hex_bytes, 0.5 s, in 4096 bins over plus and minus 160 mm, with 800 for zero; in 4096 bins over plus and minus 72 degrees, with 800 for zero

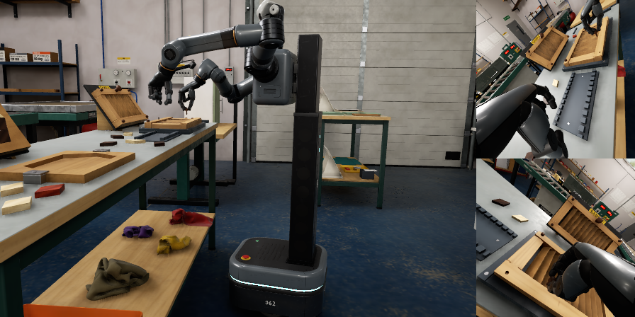R -251 82 1974, 0 100 1, -100 0 9, 5, tips 16 35 124, 25 59 125, 6 53 124, -13 42 57. L -294 56 1562, 0 100 0, 69 0 -72, 26, tips 17 -17 108, 27 -75 109, 6 -43 74, -13 -41 66. Base. Camera 1051, 0 17 99, 100 -2 0

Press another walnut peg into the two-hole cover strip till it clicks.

BDD7A9876800800800FFF8147F77FB8007F17F980081480F7FE811804800800800800800800BBC800800800800800800800800800800800800800800800
